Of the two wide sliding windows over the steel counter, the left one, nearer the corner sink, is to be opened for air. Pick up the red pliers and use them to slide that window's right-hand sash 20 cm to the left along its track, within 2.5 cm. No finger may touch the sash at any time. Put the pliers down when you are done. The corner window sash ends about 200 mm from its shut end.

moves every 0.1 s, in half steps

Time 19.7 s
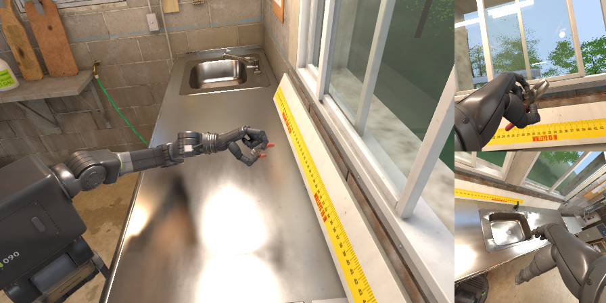C537 R399550332501600500573499432096t515488623i521606624m504606625r487607622l472604602e329558330 L511627405577550460438574473014t519474607i520435608m506455563r490457556l478458551e426669471

L435576453488520528500e467542502
L439578454492524526500e462538503
L443584452496530527500e457538507
L444582450498532525500e456532509
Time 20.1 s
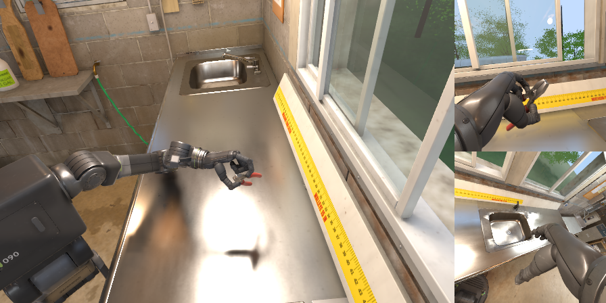C537 R399550332501600500573499432096t515488623i521606624m504606625r487607622l472604602e329558330 L499642396560559446423561482014t519474607i520435608m506455563r490457556l478458551e419677471

L446584451496532524500e454528510
L498496499500502500500
L497496498
hold
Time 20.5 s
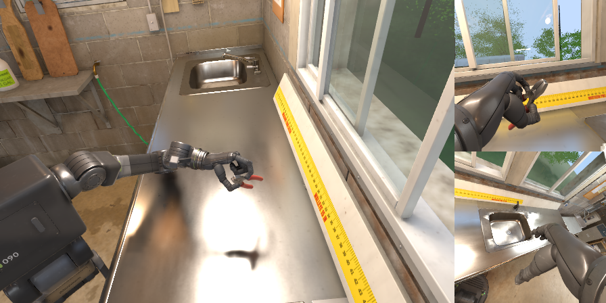C537 R399550331500600500573500432096t515488623i521606624m504606625r487607622l472604602e329558330 L499642396560559446423561482014t519474607i520435608m506455563r490457556l478458551e419677471

R497498501
hold
Le498492506
Le495474521
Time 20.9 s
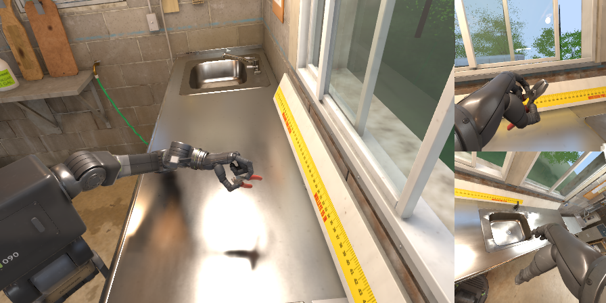C537 R400550332500600500573499432096t515488623i521606624m504606625r487607622l472604602e329558330 L499642396560559446423561482014t519474607i520435608m506455563r490457556l478458551e418677471

L497494501501498498500e495456533
Le494448537
Le494446534
Le494448530
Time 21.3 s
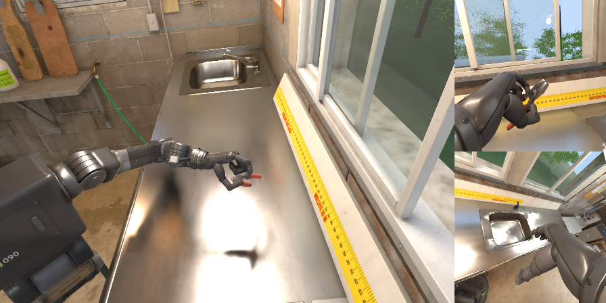C537 R399550332501600500573499432096t515488623i521606624m504606625r487607622l472604602e329558330 L499642397560559447423562481014t519474607i520435608m506455563r490457556l478458551e418667478

Le495452525
Le494454523
Le494456520
Le494462515
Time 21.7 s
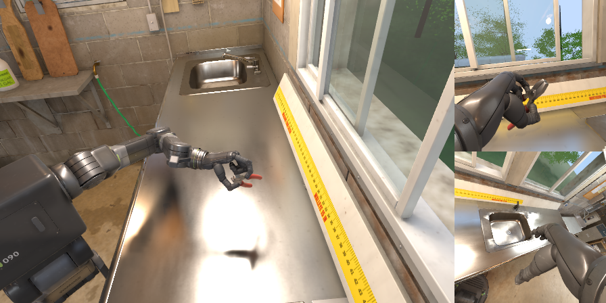C537 R399550332500600500573499432096t515488623i521606624m504606625r487607622l472604602e329558330 L499642397561559447423562481014t519474607i520435608m506455563r490457556l478458551e417658482

hold
hold
hold
L494508491501502503500
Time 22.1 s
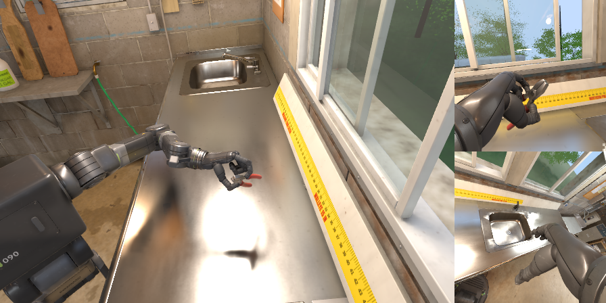C537 R399550332501600500573499432096t515488623i521606624m504606625r487607622l472604602e329558329 L499642396561559447423562481014t519474607i520435608m506455563r490457556l478458551e416655483

L488522485499506509500e497512498
L477544473499510516500
L468562461497512522500
L459578453496516527500
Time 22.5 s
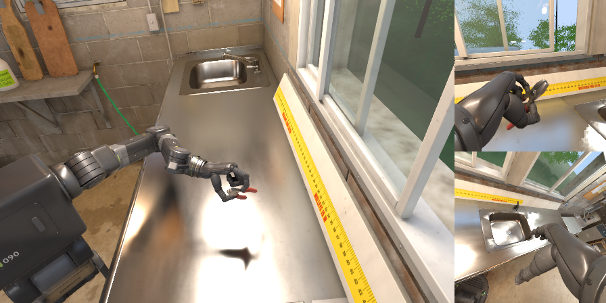C537 R399550332501600500573499432096t515488623i521606624m504606625r487607622l472604602e329558330 L494652391550564442416552486014t519474607i520435608m506455563r490457556l478458551e416657483

L455588448497518529500
L459584450500520529500e503486502
L465576452506520526500e516478498
L473560458516520518500e526476491
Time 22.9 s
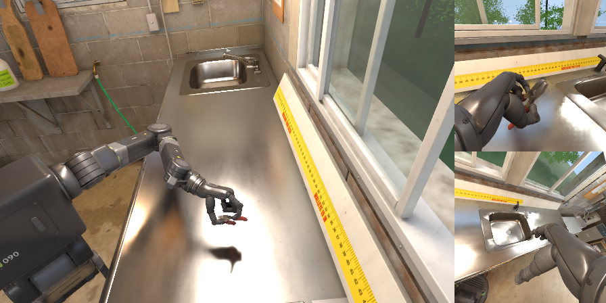C537 R399550332501600500573499432096t515488623i521606624m504606625r487607622l472604602e329558330 L485669382529573437406535498014t519474607i520435608m506455563r490457556l478458551e417655483

L481544463525520512500e535476485
L488532468532520510500
L490530472534520506500
L490532476537520506500
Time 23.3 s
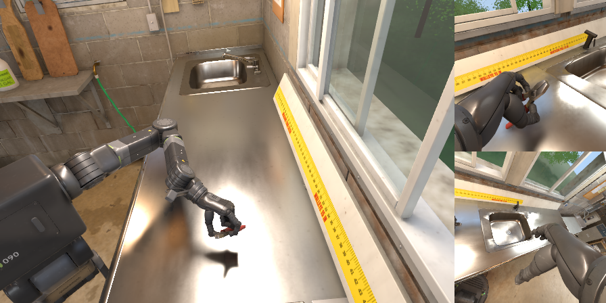C537 R399550332501600500573499432096t515488623i521606624m504606625r487607622l472604602e329558330 L482677376517586451406528518014t519474607i520435608m506455563r490457556l478458551e425648479

L487534479535522505500
L486536485535520505500
L486536488535520505500
L485536490534520506500
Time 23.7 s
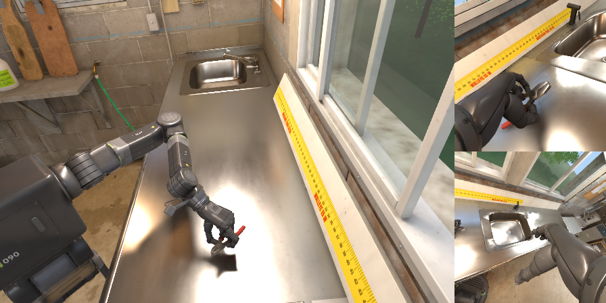C537 R399550332501600500573499432096t515488623i521606624m504606625r487607622l472604602e329558330 L480685375508596472409518537014t518474607i520435608m506455563r490457556l478458551e433640474

L484536492534520506500
L485534494531520504500
L487530498528518505500
L489526502524514504500
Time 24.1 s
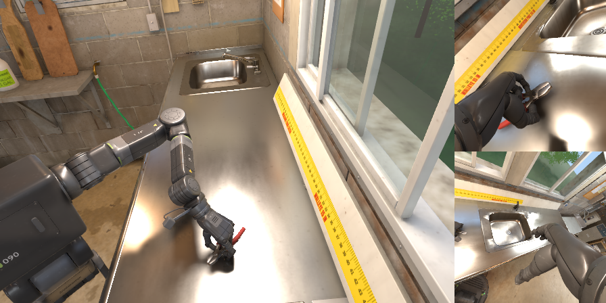C537 R399550332501600500573499432096t515488623i521606624m504606625r487607622l472604602e329558330 L477692375502600491414506551014t518474607i520435608m506455563r490457556l478458551e439633469

L490520500519512503500
L493514500513508502500e510480485
L496508499507504500500e506484492
L497502498503502499500
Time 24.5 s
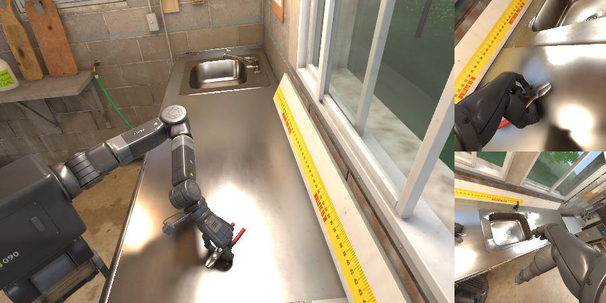C537 R399550332501600500573499432096t515488623i521606624m504606625r487607622l472604602e329558330 L476695375501600500416501555014t518474607i520435608m506455563r490457556l478458551e441629465

hold
hold
L498500499i501519490
hold
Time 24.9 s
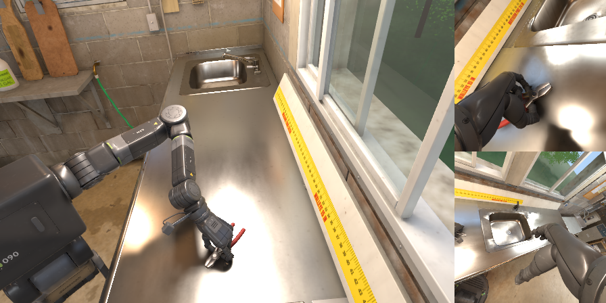C537 R399550332501600500573499432096t515488623i521606624m504606625r487607622l472604602e329558330 L475695375500600500417500555014t518474606i520435608m506455563r490457556l478458551e441629465

Lt501491497i500511495
L500498500t501500500i501501500
L502498501500498500500t500501500i501500500
L500498500t500502500i501500500
